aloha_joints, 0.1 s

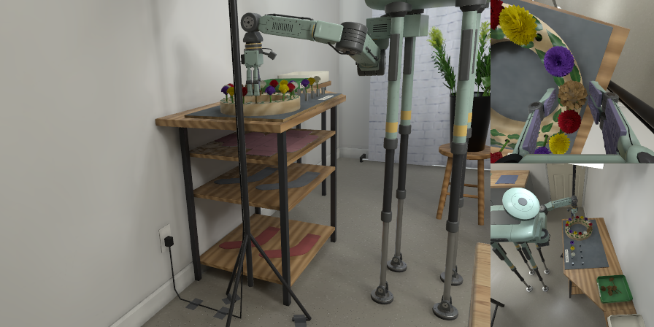R joints -99 106 79 88 -106 -101 -7, 551 427 958, 0 0 -100, -26 97 0, 56. Torso joints 606. Base. Camera -249 1802 1130, 51 -81 -28, -85 -52 -6
[-1.727, 1.844, 1.386, 1.541, -1.843, -1.757, -0.127, 0.47, 0.606, 0.000, 0.000, 0.000]

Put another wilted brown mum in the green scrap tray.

[-1.736, 1.818, 1.398, 1.568, -1.822, -1.737, -0.138, 0.47, 0.606, 0.000, 0.000, 0.000]
